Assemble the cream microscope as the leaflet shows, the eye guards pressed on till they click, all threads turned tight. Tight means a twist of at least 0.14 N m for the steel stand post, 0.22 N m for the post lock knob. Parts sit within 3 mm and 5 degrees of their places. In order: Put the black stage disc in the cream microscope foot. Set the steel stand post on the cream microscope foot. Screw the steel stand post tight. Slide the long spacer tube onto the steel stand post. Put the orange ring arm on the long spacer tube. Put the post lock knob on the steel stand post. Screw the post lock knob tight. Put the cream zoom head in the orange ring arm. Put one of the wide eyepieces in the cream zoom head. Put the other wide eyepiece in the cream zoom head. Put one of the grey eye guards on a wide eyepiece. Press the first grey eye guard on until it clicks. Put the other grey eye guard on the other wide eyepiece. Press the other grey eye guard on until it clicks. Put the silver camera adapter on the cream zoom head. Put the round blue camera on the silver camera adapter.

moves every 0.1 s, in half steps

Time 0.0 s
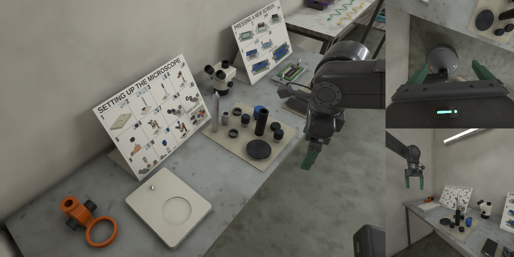C546 R565624351500600500534500594110e619519292

hold
R499508509500504500500
R496524525500510500500
R491544546500518500500
R488560566500528500500
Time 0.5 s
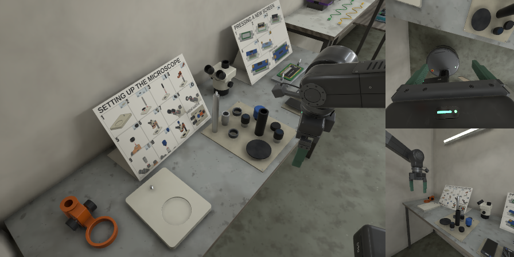C546 R564631359500600500544500590110e613520297

R488572577500540500500
R486578584500548500500
R487580586502550499500
R487580586503552501500
R486580584503554501500
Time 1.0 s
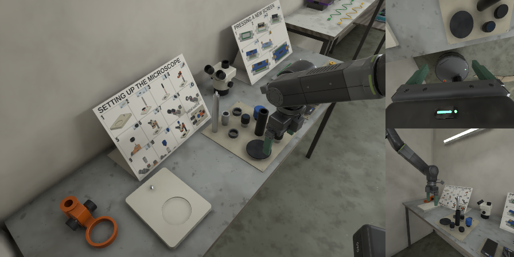C546 R560653383500600499579500561110e593529321

R486580584502554499500
R487580581502550499500
R488580579503546501500
R490570565503536501500
R492556548501526502500
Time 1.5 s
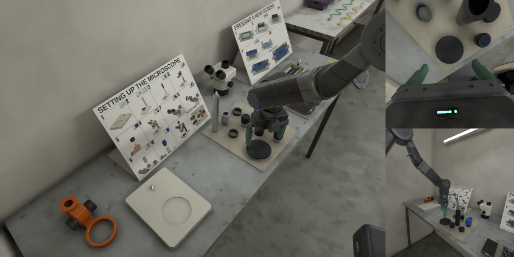C546 R557675403500600499597500523110e581546344

R494538530501516502500
R497522514502508499500
R501510504
hold
R502498499501500502500
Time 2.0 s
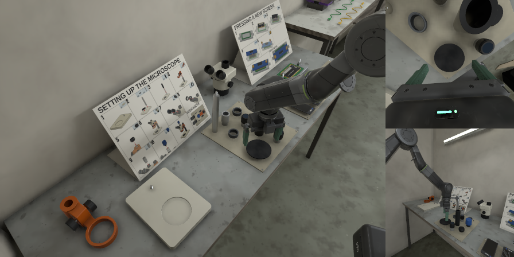C546 R556679407500600500598500518110e579552349

hold
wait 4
R501496496
hold
hold
R501500497
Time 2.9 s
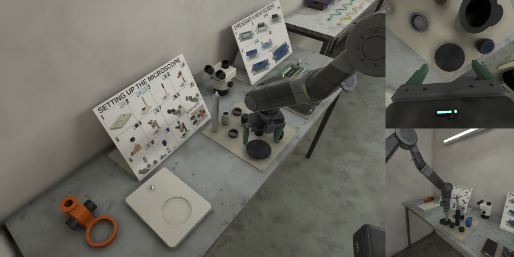C546 R556679406500600500598500518110e579551349

R501516496
R501532496
R501536497
R501534497
R503528497
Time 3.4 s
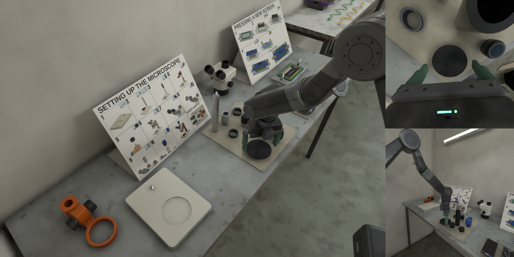C546 R556688406500600500598500518110e576556352

R501522497
R501510497
hold
R501498497
R501498497500500500460
R501498497500500500460
R501498497500500500460
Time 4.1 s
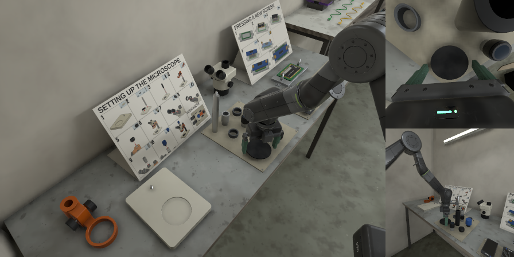C546 R556690406500600500598500518110e575557353

hold
R500498500500500500460
R500498500500500500490
R501498497500500500490
R501498497502500499490
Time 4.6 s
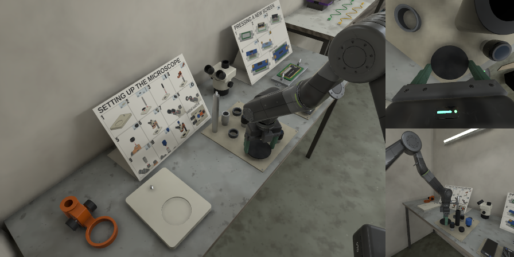C546 R556690406500600500598500518092e575558353

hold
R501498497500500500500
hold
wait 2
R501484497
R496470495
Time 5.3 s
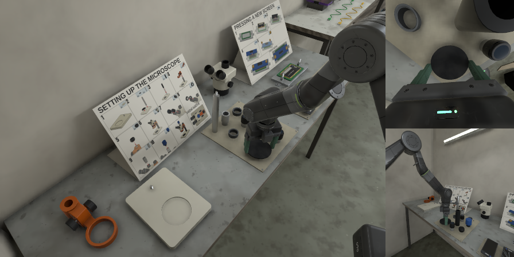C546 R556689406500600500598500518092e576557353

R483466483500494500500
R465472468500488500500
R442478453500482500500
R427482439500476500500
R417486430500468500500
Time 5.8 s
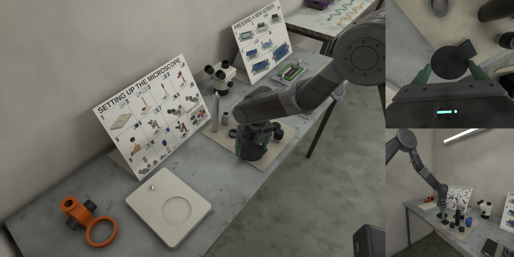C546 R544682396500600500595500531092e571552344

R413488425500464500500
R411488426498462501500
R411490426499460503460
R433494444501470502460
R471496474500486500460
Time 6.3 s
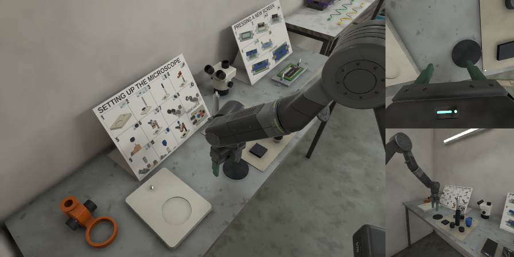C546 R521680378500600500579499561082e561552331

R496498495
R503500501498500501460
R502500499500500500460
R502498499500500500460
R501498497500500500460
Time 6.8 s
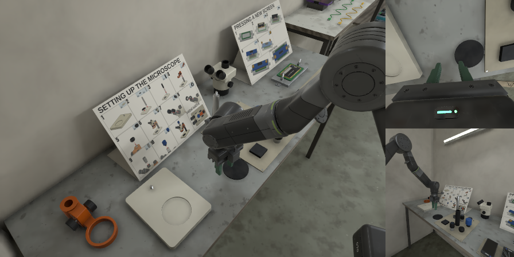C546 R520680377501600500578500562037e560552330

R502498499500500500463
hold
R503498501500504500540
R514498510500526500540
R529500521501552502540
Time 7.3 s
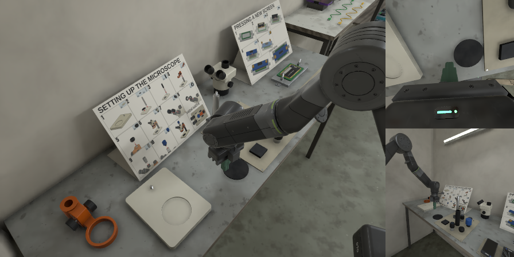C546 R521680378501600499583500556000e561552331

R535500526501568502540
R535500526500576500540
R533504526500580500540
R533508526502576499540
R526512518502558499539
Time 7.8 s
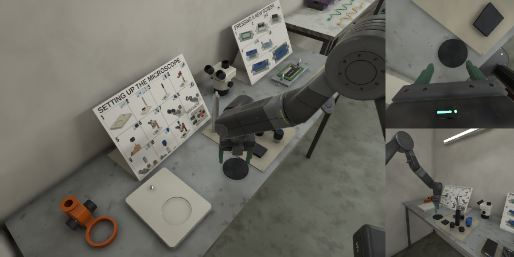C546 R530681386500600500599500488090e565552337

R516514509500536500500
R507508502500518500500
hold
hold
R500516500
